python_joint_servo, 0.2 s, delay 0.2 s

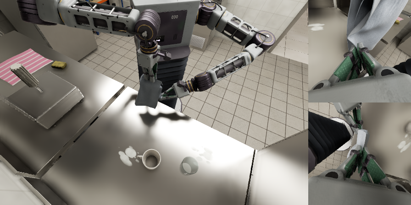R joints 135 54 -114 126 120 -86 19, 403 -164 254, -3 3 -100, 72 -69 -4, 4. L joints 78 43 -97 117 121 -27 -23, 420 -105 100, -11 -89 -45, -88 -12 45, 2. Torso joints 328. Camera 847 -264 705, -55 15 -82, 24 97 2
right.servo_j([2.350, 0.942, -1.990, 2.198, 2.096, -1.494, 0.333])
right.gripper.move(0.004)
left.servo_j([1.356, 0.749, -1.688, 2.037, 2.118, -0.467, -0.400])
left.gripper.move(0.002)
torso.move(0.328)

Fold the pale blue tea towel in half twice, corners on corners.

right.gripper.move(0.000)
left.servo_j([1.187, 0.752, -1.531, 1.944, 2.273, -0.596, -0.663])
left.gripper.move(0.000)
